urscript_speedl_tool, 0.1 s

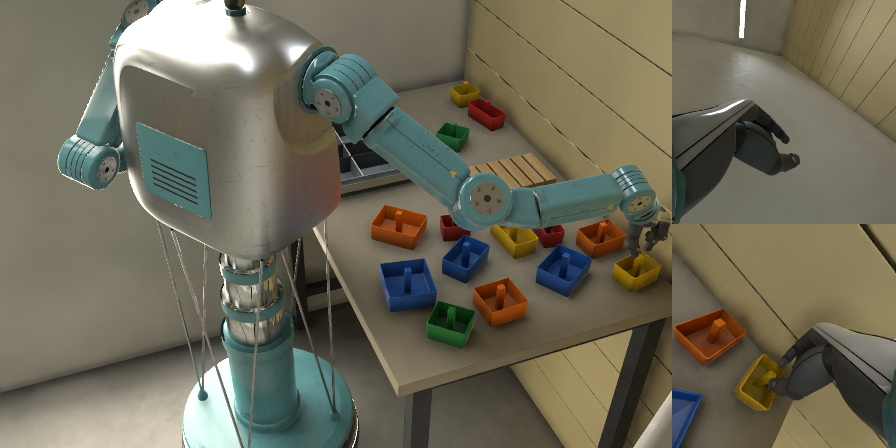R 582 1023 1177, 0 100 0, 87 0 49, 11, tips 15 28 124, 15 65 125, 6 43 74. L -265 816 1690, 60 10 80, -6 99 -9, 11, tips 15 -29 124, 15 -66 125, 6 -44 74. Base. Camera 1107, -2 62 78, 100 3 0

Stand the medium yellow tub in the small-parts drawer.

speedl(in_tool([-0.003, -0.001, 0.025, 0.00, 0.00, 0.00]), a=5) # right
rq_move(226) # right
set_thumb([0.000, 0.000, 0.000]) # right
set_index([0.000, 0.000, 0.000]) # right
set_middle([0.000, 0.000, 0.000]) # right
speedl(in_tool([0.000, 0.000, 0.000, 0.00, 0.00, 0.00]), a=5) # left
rq_move(226) # left
set_thumb([0.000, 0.000, 0.000]) # left
set_index([0.000, 0.000, 0.000]) # left
set_middle([0.000, 0.000, 0.000]) # left
set_base([0.000, 0.000, 0.00])
